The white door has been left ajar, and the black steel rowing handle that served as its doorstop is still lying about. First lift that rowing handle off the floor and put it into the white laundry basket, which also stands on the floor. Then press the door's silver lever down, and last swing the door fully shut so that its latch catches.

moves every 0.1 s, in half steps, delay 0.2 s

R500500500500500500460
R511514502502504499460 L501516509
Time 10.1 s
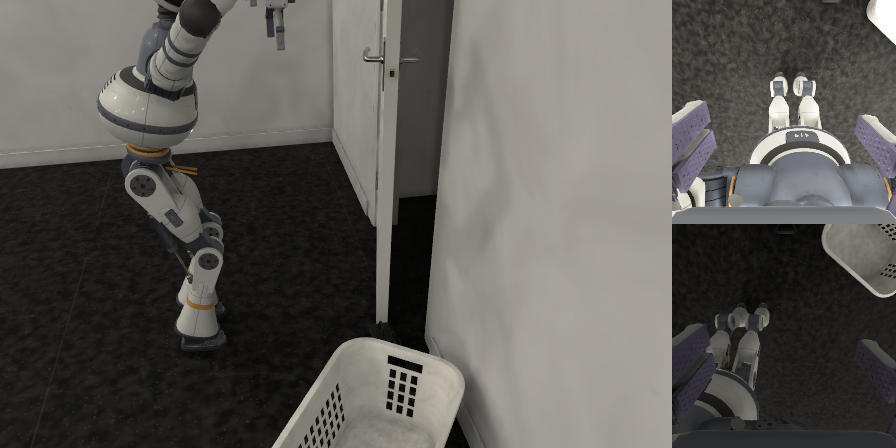C532 R464604640500600500519500402120e427576592 L439593712500600500519500402120e404563762

R527538504502510496460 L503540522
R543562507506516494500 L506570537
R553576510507520493500e528540484 L508590548
R556582511509522492460e532546483 L505600554
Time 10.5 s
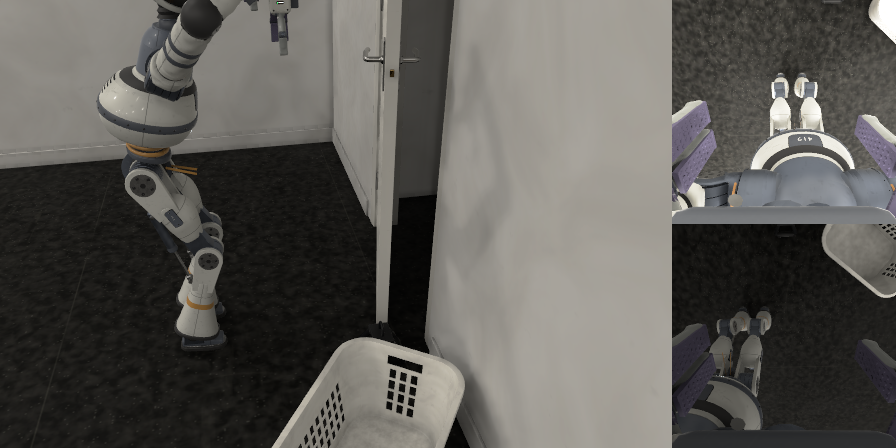C532 R468611641502600501513501401114e428578591 L439600715500600500519500402120e404565768

R557586510509524492460e526542485 L504602555e501546569
R557586510508524490460e519534489 L501604555e500548568
R554588509508524490500e519532492 L500606553e500550560
R554586509508524490500e519530492 L500604553e495550557
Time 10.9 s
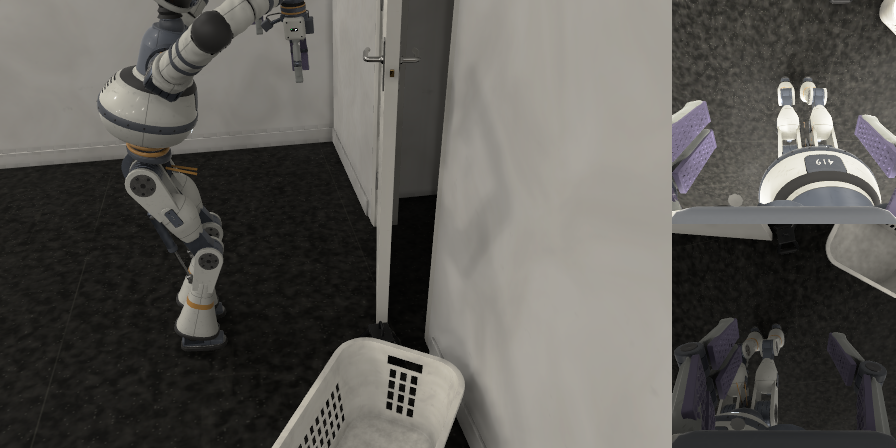C532 R479627643507600506497506400080e434586588 L440620726500600500519500402120e404574782

R553588507508524490500e518530495 L500604553
R553588507508522490500e522530500 L498604554
R553590507508522490500e522532500 L495606554
R552590509508524490500 L494604555
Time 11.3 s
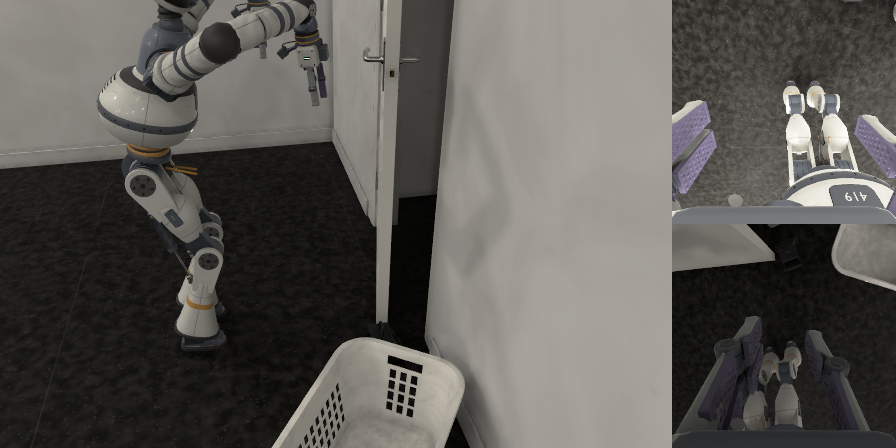C532 R490645644514599508482511402040e438592588 L440642737500600499519499402120e403585793

R551590507508524490500 L493604553
R549592508508524490500 L493606553
R549590508509522489500 L491604552e483560536
R546590508509522489500 L489602551e480560535
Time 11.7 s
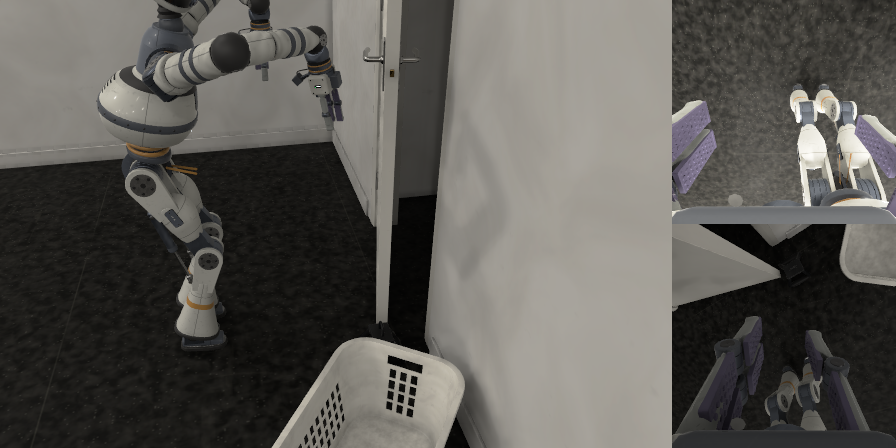C532 R500663646521597510467517407040e443597590 L439663747500600499519499402120e400596802

R545594506508524490500e514520507 L487604552e477562530
R545592506508524490500e528532524 L485604553
R545594506508524490500 L484606552
R543592507508524490500 L484604552
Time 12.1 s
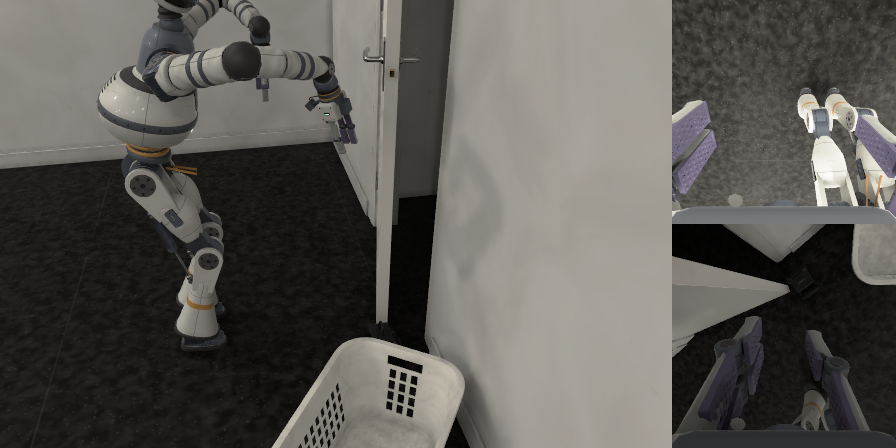C532 R509681647528595511454524414040e449603594 L436684757499600499519499402120e395608808

R539598505509524492500 L481606551
R541596506508524490500 L481604554e477550513
R539596505508522490500 L480604552e482546510
R537594504508522490500 L479604551e487544506
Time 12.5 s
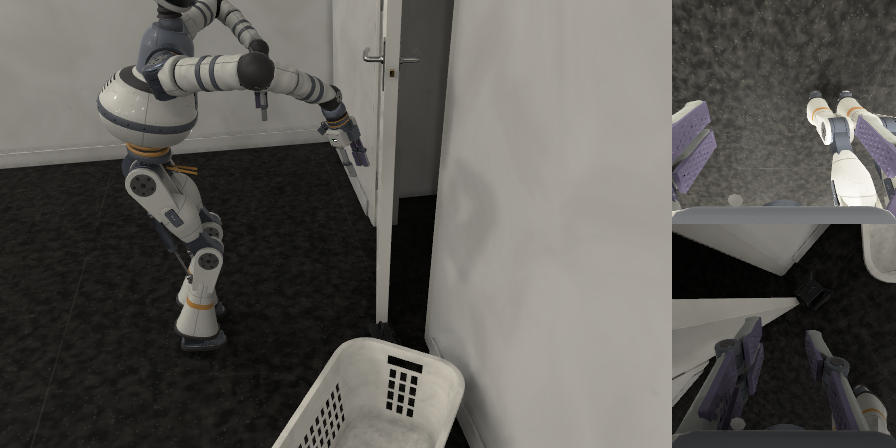C532 R517700648535593511442530424040e455612601 L433705767499600499519499402120e391617811

R537596504508524490500 L479604551e492540503
R534590504508522490500 L481594547
R529580504506520491500 L482580541
R518556502504514492500 L487552528
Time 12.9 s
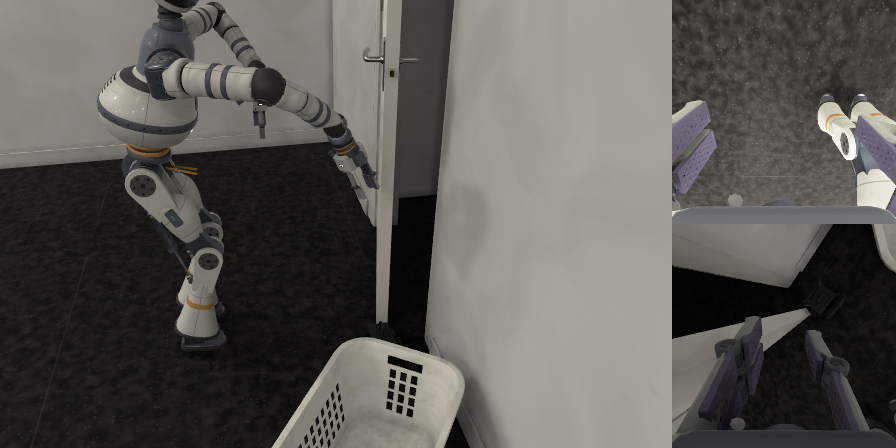C532 R524719649541591509433537435040e460625609 L428725777499600499519499402120e389625812

R511526502 L495524513
R504506499
hold
hold
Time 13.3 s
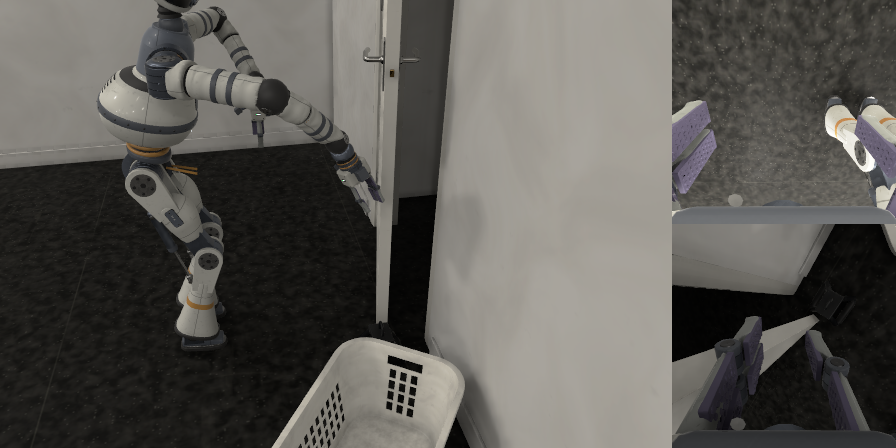C532 R526726649545589508431540440040e461630613 L426732780500600500519500402120e390627812

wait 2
R498504501 L500502500
R498512501501500502500e503510498 L497510499e506506501
R497522499e508514497 L497518499501500502500e508514502
R496530498499500503500e512520497 L496526498499500503500e509524503
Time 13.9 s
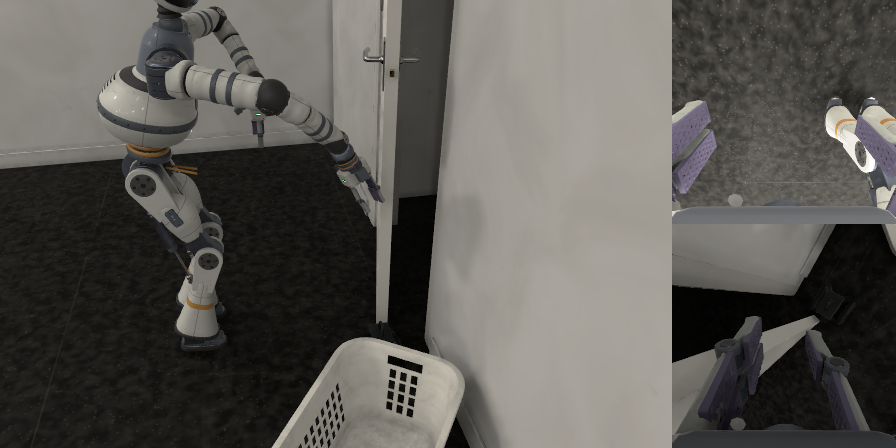C532 R526726649545589509431541440040e461631613 L426733780500600500519500402120e390628812

R499530498e515520497 L499528498e506530506
R499538498e516530494 L497536499e504538507
R500542500e514536493 L498542501e503546508
R500546500e514542495 L500548500500500500500e504550507
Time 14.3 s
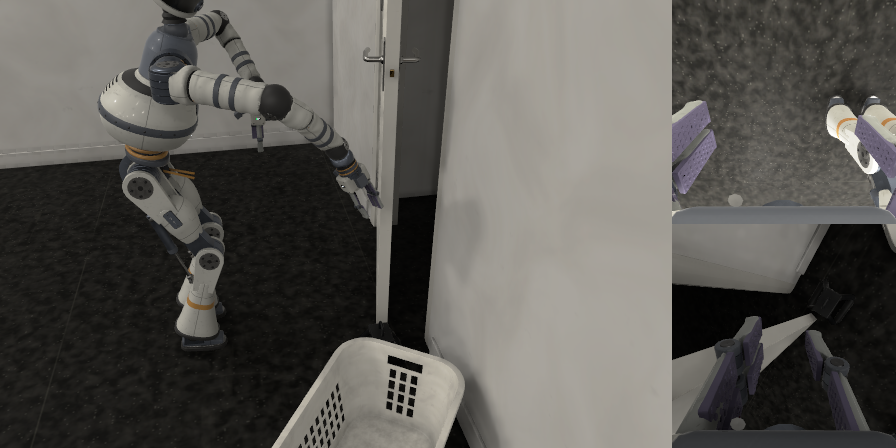C532 R525733649543590508430539440040e463636612 L425738780498600499519500402120e392633812

R501550502e513544498 L500552500e509548503
R501550502e511546498 L503550501e508548504
R503546501e508546494 L503546501e503548505
R503538501e507540493 L503540501e498546504
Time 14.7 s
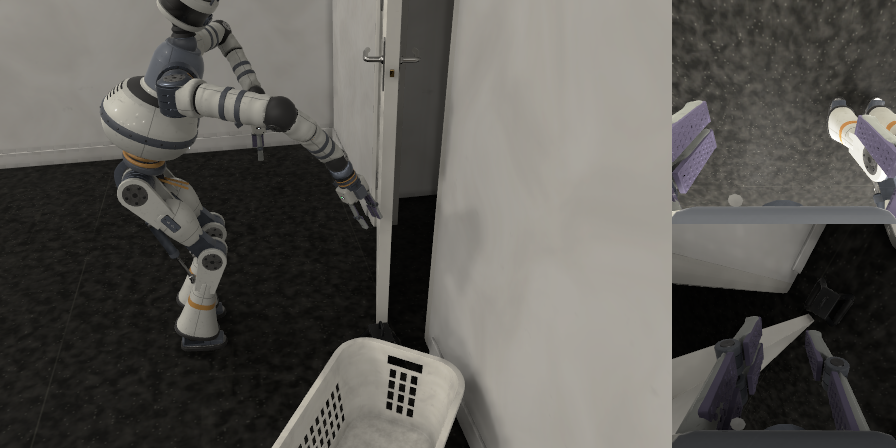C532 R525743649543590508430539440040e466645612 L425748780498600500519500402120e393643813

R502538499e506542494 L500542500e499546506
R500542500e506542494 L500542500e502544503
R501544502e506544494 L501544502e502544503
R500544500e506546494 L503544501e499546503
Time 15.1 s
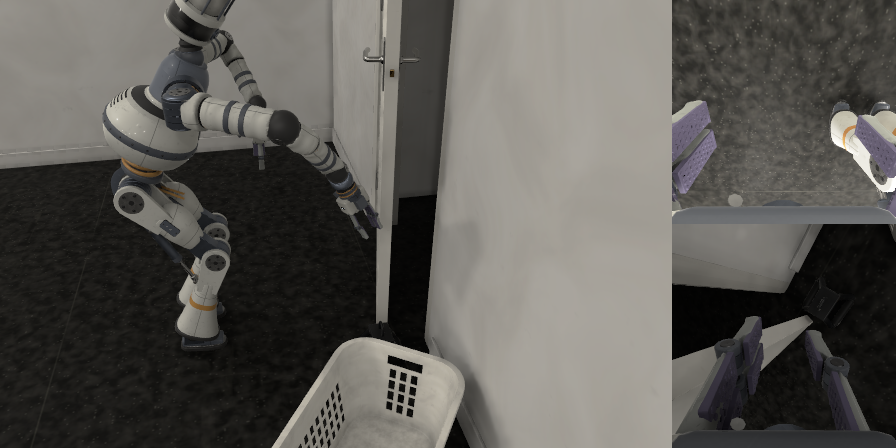C532 R526751649543590508430539440040e467653610 L425757780498600499519500402120e393652814

R503544501e504546495 L502546499e501548502
R502540499e505540497 L502540499e501542502
R502542499e505542497 L500542500e504540502
R500544500e504544495 L500546500e504544502
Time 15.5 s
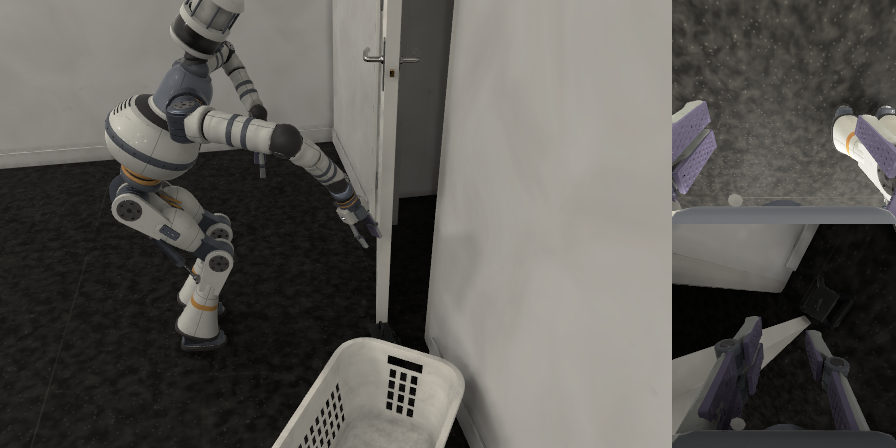C532 R526760649543590509430539440040e468662609 L426766780498600500519500402120e394661815

R500546500e505548497 L500548500e504544502
R501544502e505544497 L501546502e504542502
R501544502e505544497 L501542502e502542503
R500544500e507546496 L500542500e499544503
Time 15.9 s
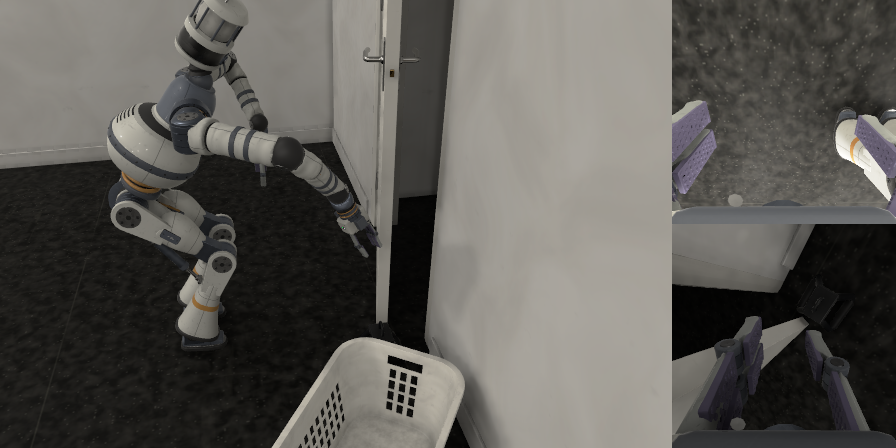C532 R526769649543590508430539440040e469671609 L426775780498600499519500402120e395670815

R500548500e506548494 L500548500e504546502
R502546499e506548494 L500548500e504546502
R500542500e506544494 L500542500e501544504
R500544500e506546494 L500544500e501546504
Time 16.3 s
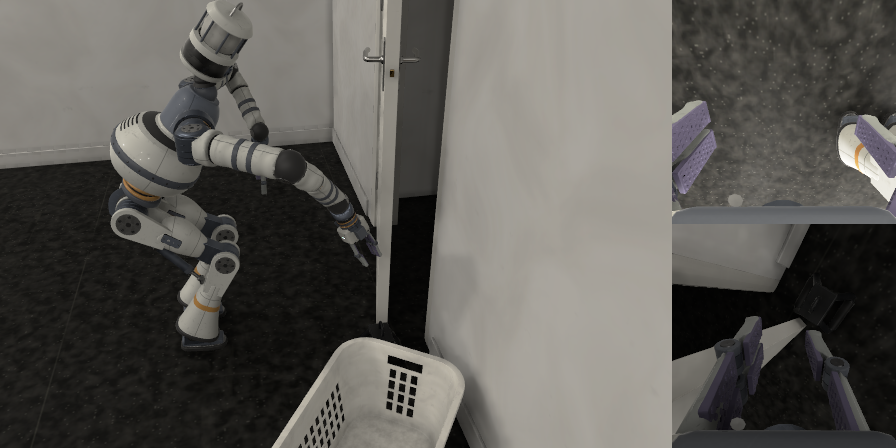C532 R526778649543590508430539440040e470680608 L426784780498600500519500402120e396679815

R500544500e507546493 L500542500e501544504
R500546500e507548493 L500546500e501548504
R500546500e507548493 L500544500e498550504
R502544499e507548493 L500544500e498548504
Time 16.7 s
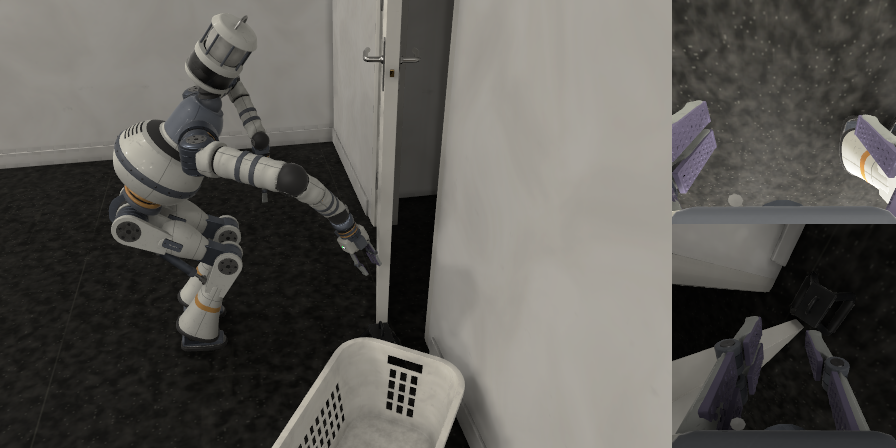C532 R526787649543590508430539440040e471689606 L426792780498600499519500402120e396688816

R500542500e507546493 L500542500e498546504
R500542500e506546491 L500542500e498546504
R501540502e507544493 L501540502e498544504
R500540500e507544493 L500538500e498544504
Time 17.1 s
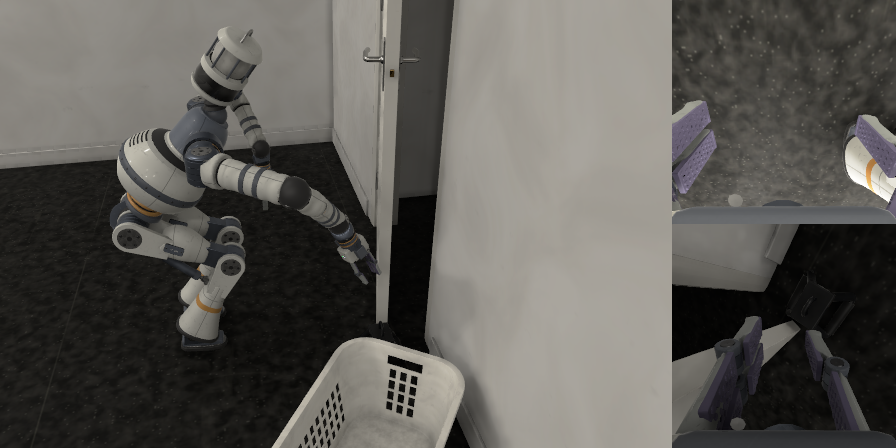C532 R526795649543590508430539440040e473698605 L426801780498600500519500402120e395697817

R500538500e508544490 L500538500e496546505
R502542499e507548488 L502544499e493552504
R503542501e508548490 L503544501e495552503
R501542502e508548490 L500542500502500499500e493550504
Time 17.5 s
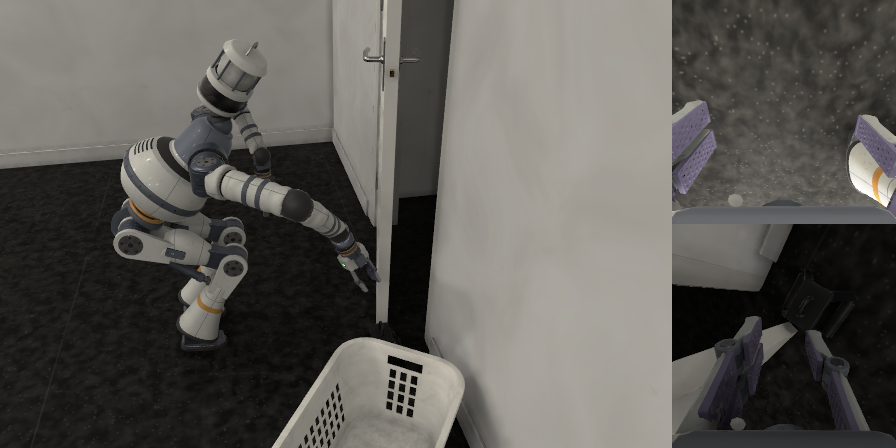C532 R526803649544590509430540440040e474707603 L426808780498600500519500402120e394706818

R501544502e508550490 L500544500e491552504
R500542500e505548489 L502544499e492552503
R502536499e506542491 L502538499e495544503
R502538499501500497500e506544491 L501538502499500498500e495542503
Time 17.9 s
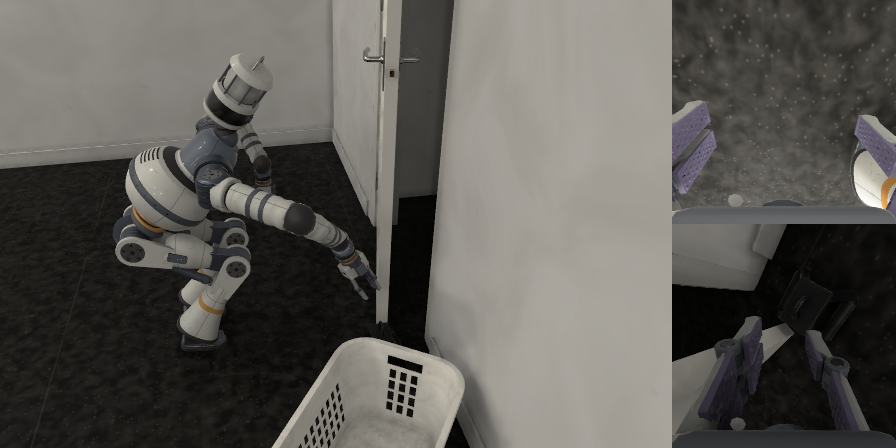C532 R526812649543590509430539440040e475716601 L426817780499600500519500402120e393717818

R502540499e506548491 L501542502e492546503
R500540500e503548491 L500542500e491548501
R501532502e503540493 L502534499e494542502
R501526502e502532496 L500528500e498530501
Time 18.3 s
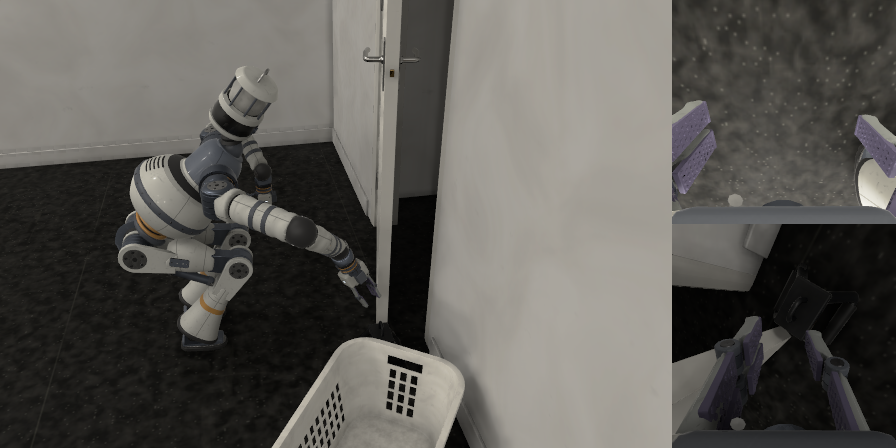C532 R526819649545589509431540440040e476725599 L426825780500600500519500402120e392725819

R500522500e501524497 L501522502e506518501
R500516500e502516499 L500516500e507510500
hold
hold
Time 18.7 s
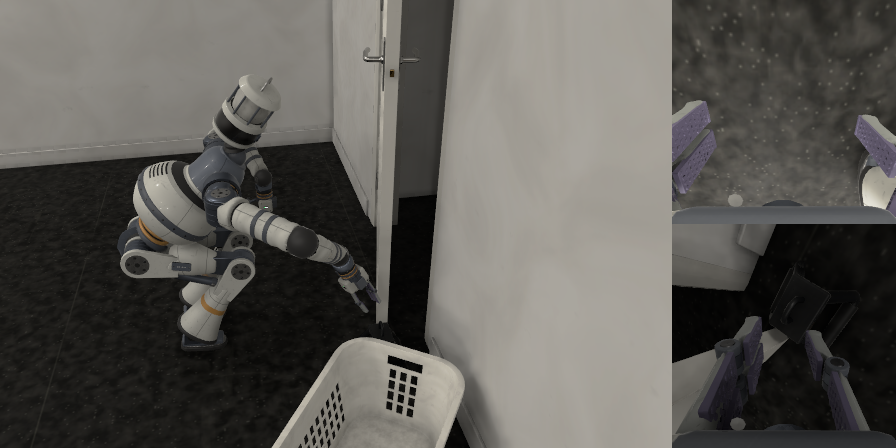C532 R527824649545589509431540440040e477730598 L427830780500600500519500402120e392730819

hold
hold
R506514501506512501500
R513528501511524502500
